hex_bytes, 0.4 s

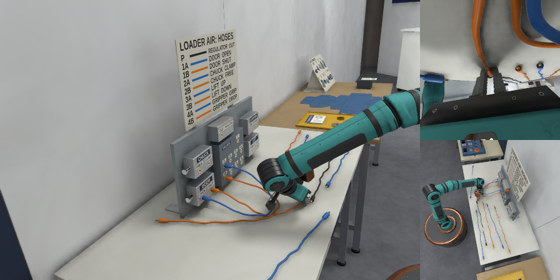R 282 634 989, 56 71 43, -61 0 79, 14. Camera 650, -3 36 93, 100 8 0

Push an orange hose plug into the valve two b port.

76A7C97547B57F67ADFFF
